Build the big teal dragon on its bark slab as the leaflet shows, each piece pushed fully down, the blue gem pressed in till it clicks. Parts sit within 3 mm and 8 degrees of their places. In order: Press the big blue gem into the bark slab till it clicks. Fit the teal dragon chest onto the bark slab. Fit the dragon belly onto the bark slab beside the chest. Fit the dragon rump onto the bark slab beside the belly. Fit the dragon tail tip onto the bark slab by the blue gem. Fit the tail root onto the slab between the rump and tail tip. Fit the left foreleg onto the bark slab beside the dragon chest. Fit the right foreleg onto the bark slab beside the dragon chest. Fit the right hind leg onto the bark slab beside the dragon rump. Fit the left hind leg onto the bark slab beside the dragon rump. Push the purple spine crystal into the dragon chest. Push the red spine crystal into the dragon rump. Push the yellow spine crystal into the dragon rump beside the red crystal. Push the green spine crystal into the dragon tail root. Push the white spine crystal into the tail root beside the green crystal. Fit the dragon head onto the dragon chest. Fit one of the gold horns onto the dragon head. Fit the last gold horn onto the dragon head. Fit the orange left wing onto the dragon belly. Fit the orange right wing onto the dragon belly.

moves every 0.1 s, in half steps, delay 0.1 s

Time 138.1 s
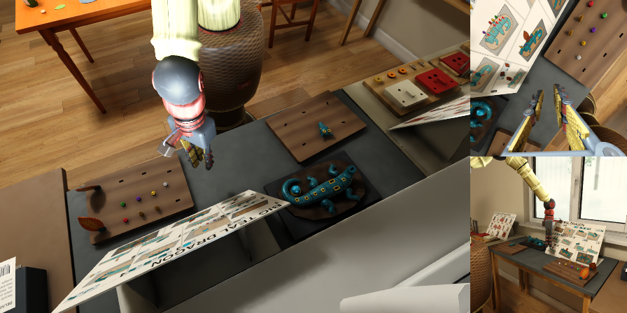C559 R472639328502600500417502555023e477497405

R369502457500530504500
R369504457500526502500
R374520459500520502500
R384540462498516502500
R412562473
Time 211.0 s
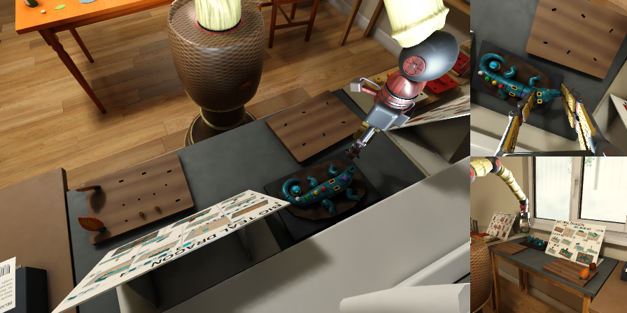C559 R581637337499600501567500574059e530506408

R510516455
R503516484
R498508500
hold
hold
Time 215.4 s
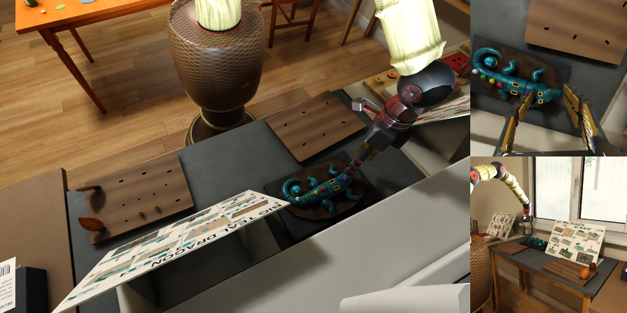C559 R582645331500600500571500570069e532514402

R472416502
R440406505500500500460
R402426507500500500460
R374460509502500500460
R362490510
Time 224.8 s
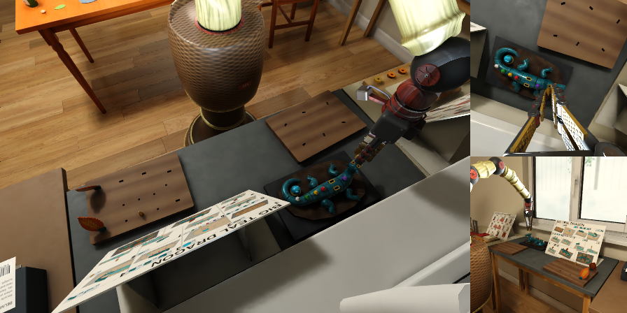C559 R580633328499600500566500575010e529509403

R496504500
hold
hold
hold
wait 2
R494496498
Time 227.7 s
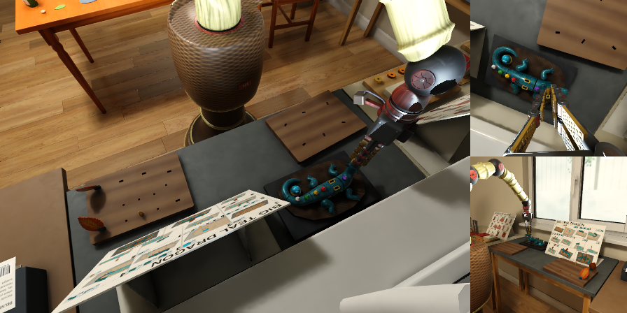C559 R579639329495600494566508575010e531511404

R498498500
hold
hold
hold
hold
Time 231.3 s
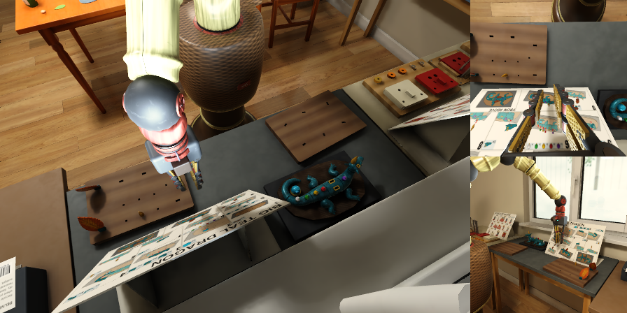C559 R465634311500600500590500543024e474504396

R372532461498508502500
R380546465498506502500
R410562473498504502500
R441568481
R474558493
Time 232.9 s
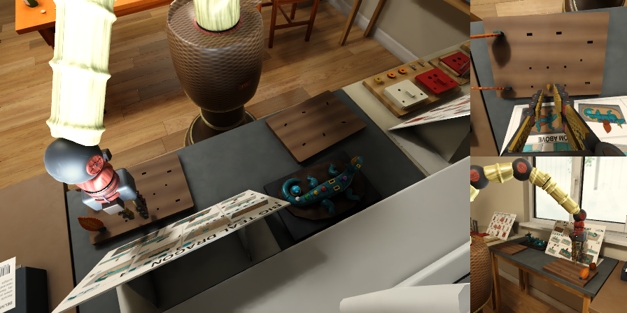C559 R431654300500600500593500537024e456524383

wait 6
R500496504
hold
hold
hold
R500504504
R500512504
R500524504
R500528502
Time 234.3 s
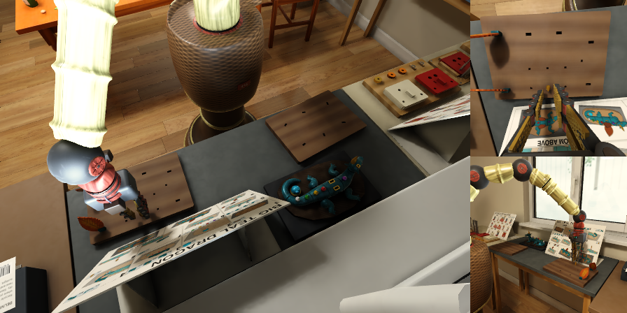C559 R431656300500600500593500537024e456525383

R500524504
R500514502
R500502502
hold
hold
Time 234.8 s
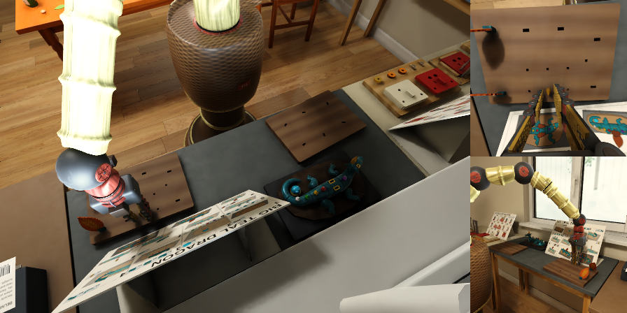C559 R431661300500600500593500537024e455528381

R500496502500500500476
hold
hold
hold
hold
hold
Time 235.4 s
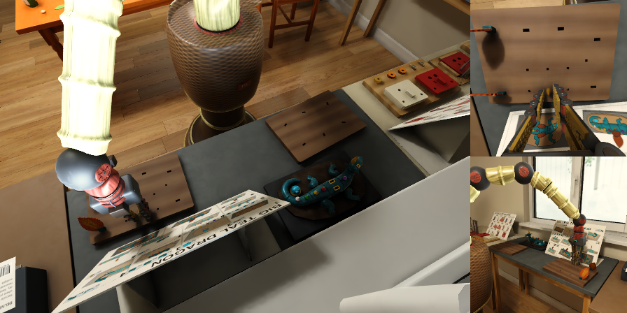C559 R431661300500600500593500537016e455528381

hold
hold
hold
hold
hold
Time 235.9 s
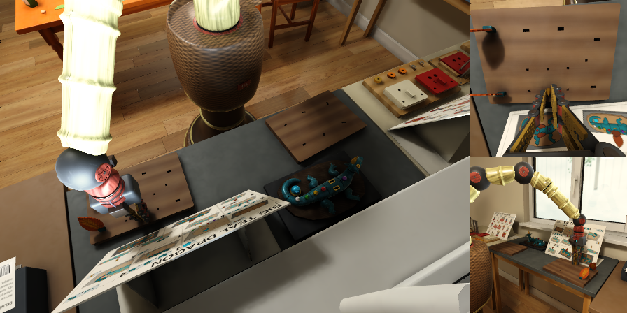C559 R431661300500600500593500537010e455528381

R500490504
R500484504
R500478502
R500478502
R500484502
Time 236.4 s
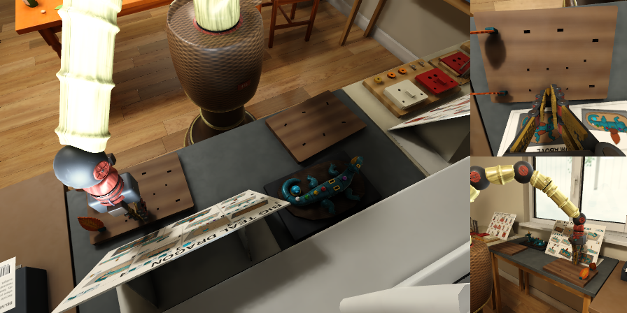C559 R431659300500600500593500537010e455527382

hold
hold
R504476504
R510452505
R535422514
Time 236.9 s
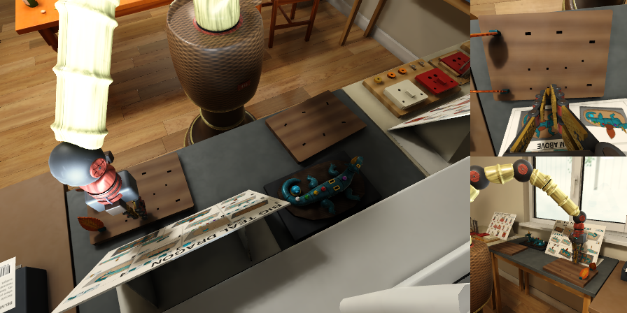C559 R432653300500600500593500537010e456523383

R564410528
R596418539
R617440548
R627464551
R629472551502498498500
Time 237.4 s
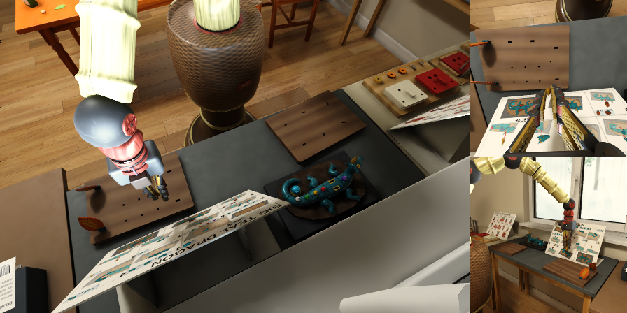C559 R452638309499600499593501537010e466509392

R631476551
R631474551502498498500
R633474549
R635476547502498498500
R637476542
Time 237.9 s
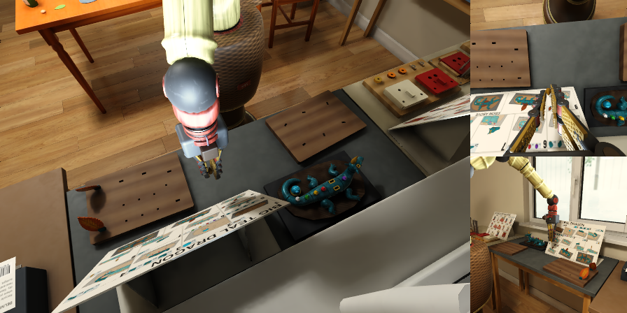C559 R489631321500600500592500538010e485497404

R636476536502498498500
R638476530
R640476526502498498500
R639476520500498498500
R641476514500496498500
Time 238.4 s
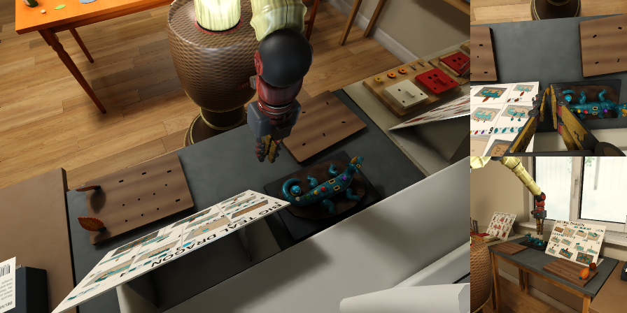C559 R523626328500600500592500540010e500494410

R640478504
R642478496
R642480490
R640484488
R637494486
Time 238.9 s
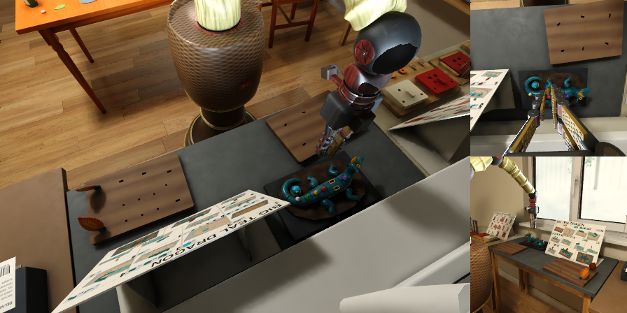C559 R555622328499600501591500541010e513497408

R629512487500498498500
R600542490
R564562494
R526558499
R506538500
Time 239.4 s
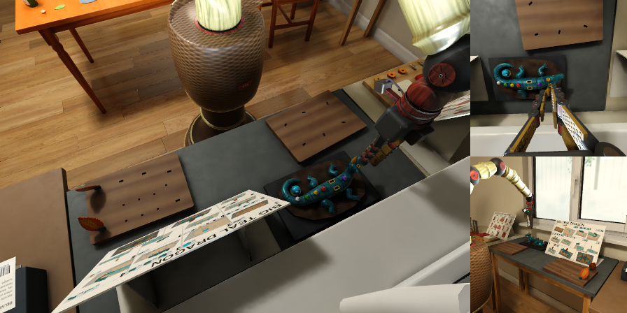C559 R581630325499600501591500542010e529510402

R496516500
hold
hold
hold
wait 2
R496496500
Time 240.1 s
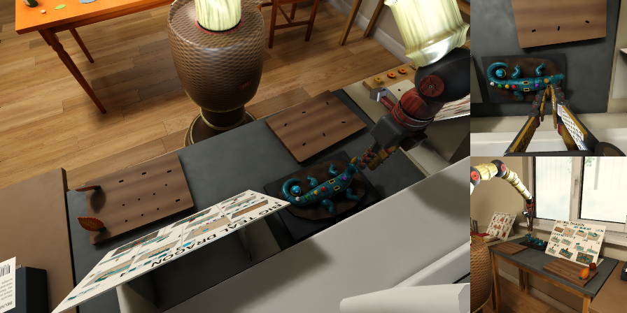C559 R581634325500600501591500542010e530512401

R494498498
hold
hold
hold
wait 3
R498496504498500502500
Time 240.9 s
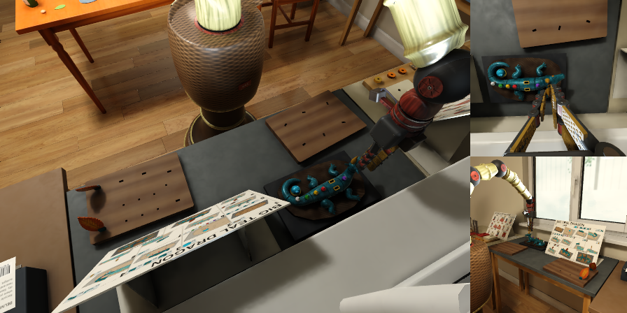C559 R581634324500600501591500542010e530512400

R500496506494500504500
R501498510492500506500
R501498510490502509500
R498500508492502506500
R498504504
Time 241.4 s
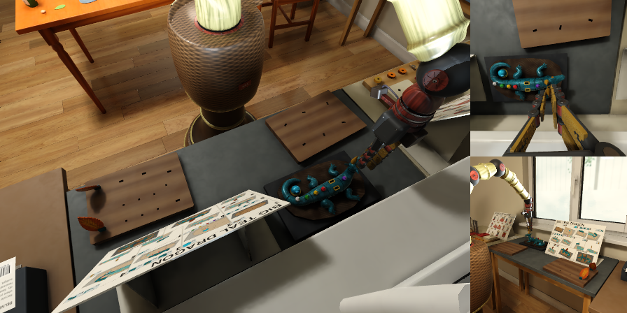C559 R581634326496600496591505541010e531511403

R496508502
R496508500
R498506500500500500500
R498506502
R498506502
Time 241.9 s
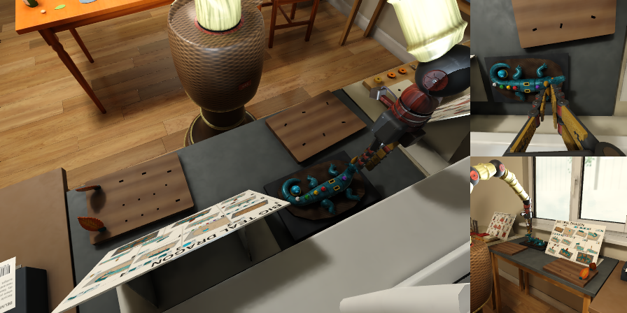C559 R581637326494600494591507540010e532512403

R498508500
R498508500
R496508500
R496510502
R496514502
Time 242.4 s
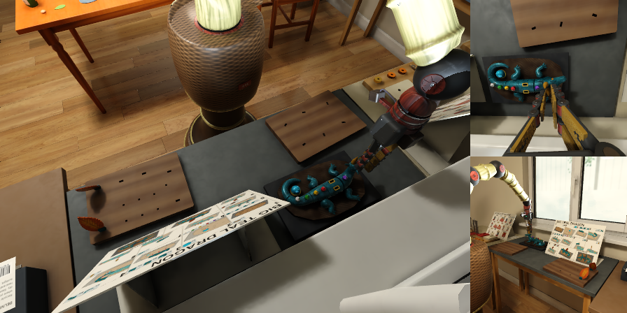C559 R582639326494600494591507541010e533513402

R498498500
R496498502
hold
hold
hold
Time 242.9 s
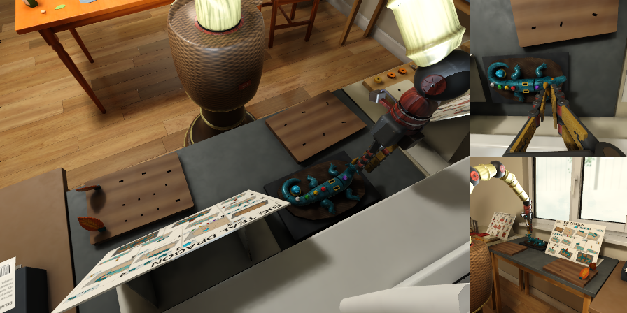C559 R582639326494600494591507541010e533513402

hold
R494498500
R492498498500500500510
R492498498
hold
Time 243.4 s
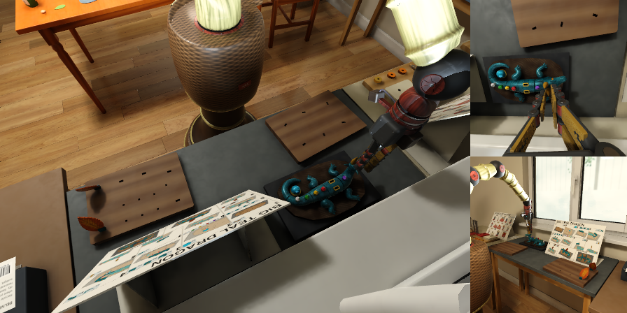C559 R581638326494600494591508540010e533513402

hold
hold
hold
R498496500
hold
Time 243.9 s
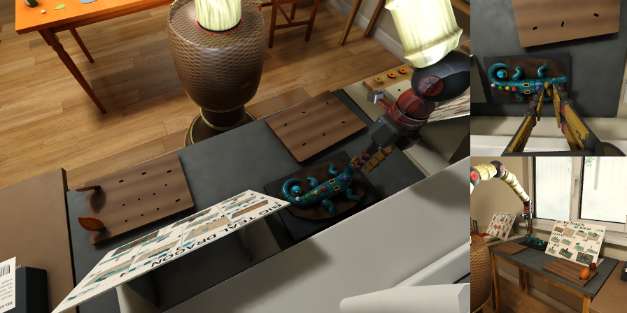C559 R581639326494600494591508540020e533513402

R498494500
R498478502
R496456502
R486422505
R464404506500502500495
R426414506502506498500
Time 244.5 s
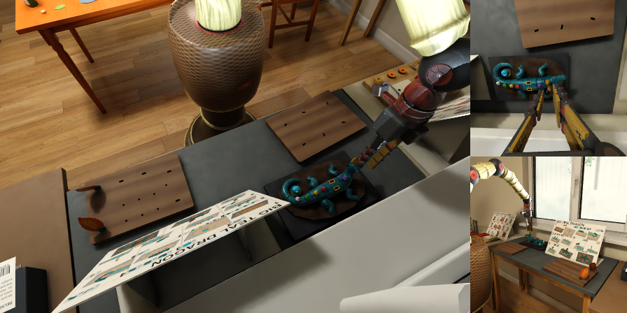C559 R580629326494600494591508540020e528506406

R388444506504512498500
R366476502504518496500
R362494500504522496500
R364504500504526496500
R366504500504528494500
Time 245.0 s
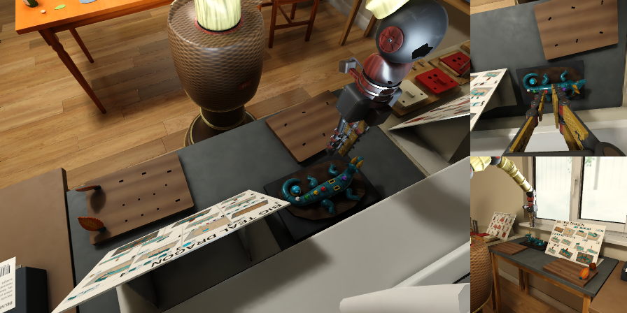C559 R551619327498600496596503528015e511495411

R364504496502532494500
R363504494502536492500
R365504489502540492500
R367504485501544490500
R369504481499548490500
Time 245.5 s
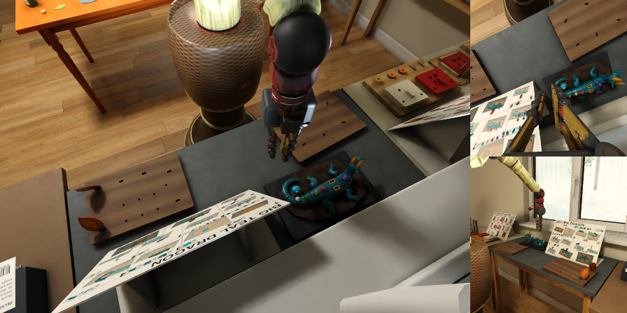C559 R520621325504600498600496501015e497492411

R369506481499550488500
R369504479497552488500
R368502475495554488500
R370504473493552490500
R370504473493552490500
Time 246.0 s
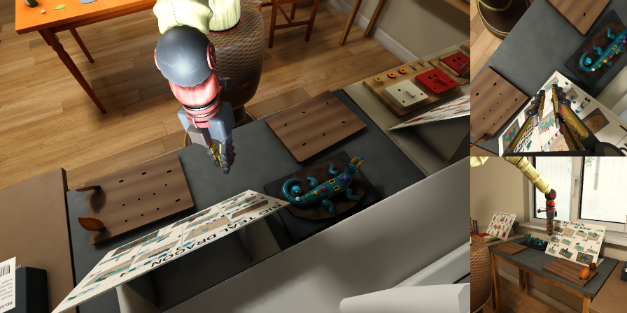C559 R486623319514599493590484458015e480493409

R370504473493548490500
R370502471492546492500
R370502469492542494500
R372504469492540494500
R370504469492534496500
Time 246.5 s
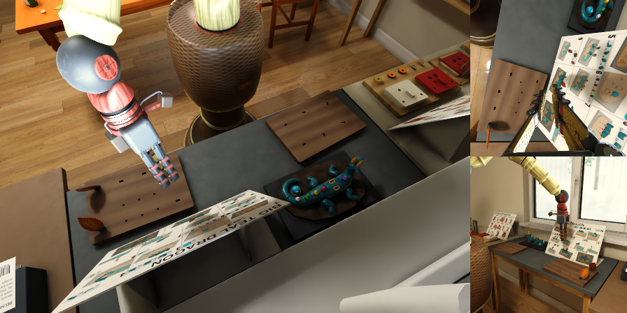C559 R450625311517596480561473425015e461497406

R370504471492530496500
R370504471494526498500
R372508471494524498500
R376520471494520500500
R386536474494516500500
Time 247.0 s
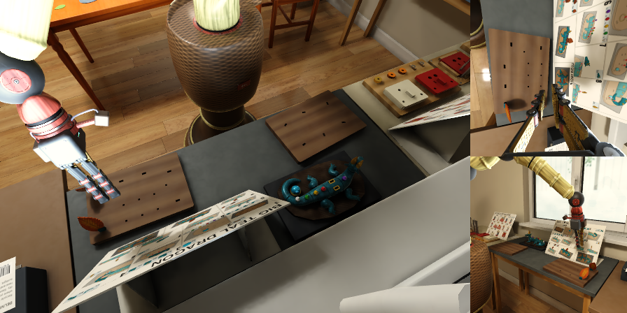C559 R420627304515595471541468415015e448504403

R415552481496510500500
R447562489
R478552495
R494534498
R502512502
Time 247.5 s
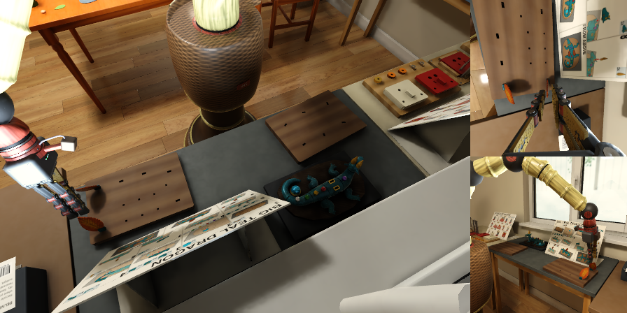C559 R400640299514594469534466412015e437517396

hold
R502496502
hold
hold
hold
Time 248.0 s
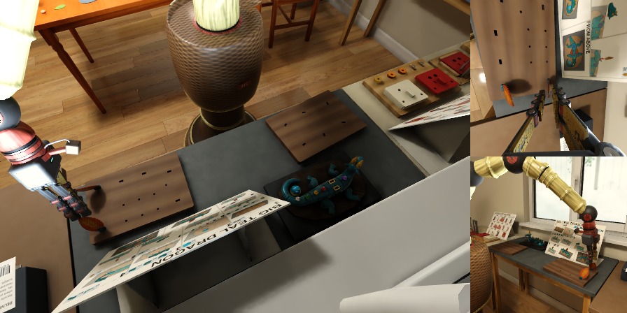C559 R400642299513594468534465413015e436519396

hold
R504496504
R506496504
R504496504
hold
hold
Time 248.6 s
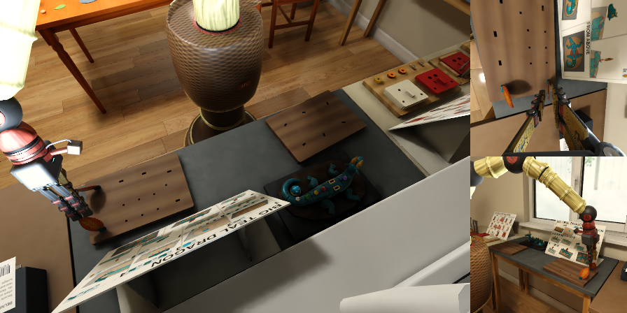C559 R401642299513594468534465413015e437518396

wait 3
R498498502500500496500
R496504498498500492500
R494516494497500490500
R496526492497500490500
R501536490498500494500
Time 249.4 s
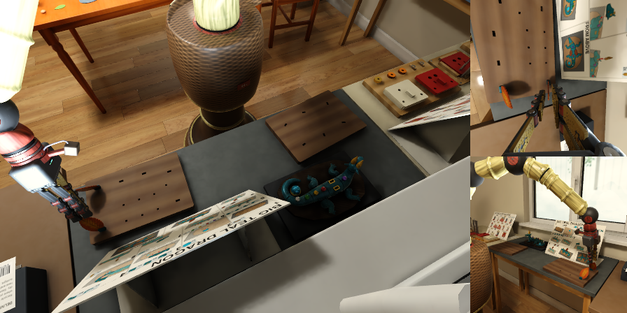C559 R400644298517593467533463413015e435521395

R507542486
R511544485
R511540487
R508528492
R506518496
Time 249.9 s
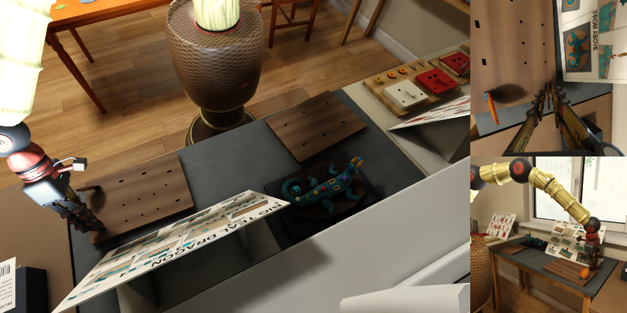C559 R401656294520592467532462413015e433531390

hold
R502498502
hold
R500496502500500500485
hold
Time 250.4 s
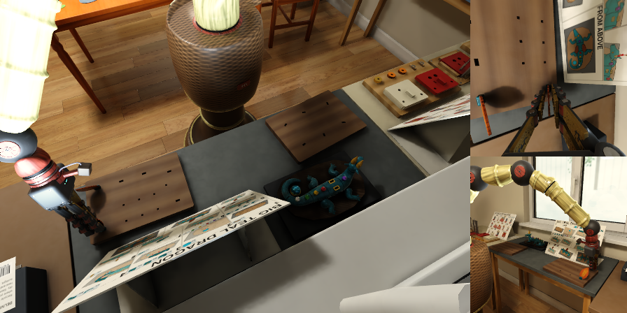C559 R402658293520592467532462413015e433532389

hold
R502496502
hold
hold
hold
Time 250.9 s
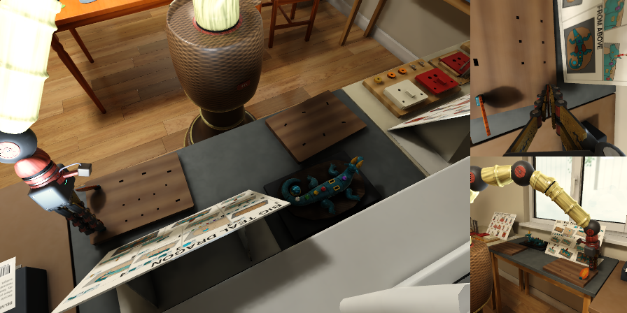C559 R402658293520592467532462413003e433532389

hold
hold
hold
hold
R500490502
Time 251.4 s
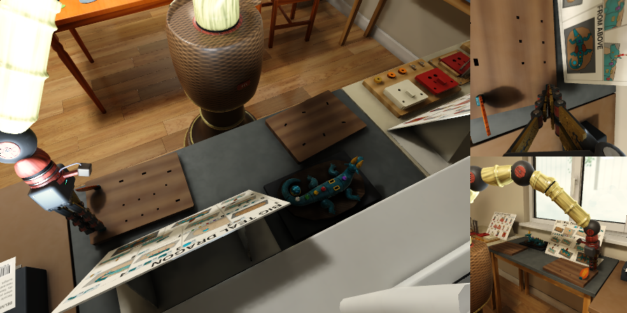C559 R402658293520592467532462413002e433532389

R500484502
R500476502
R500470502
R500478504
R500490504
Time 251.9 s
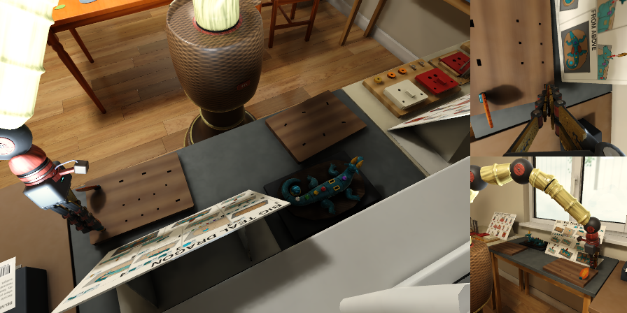C559 R402654293520592466532462413002e433530390

hold
hold
hold
R514482507
R533470514
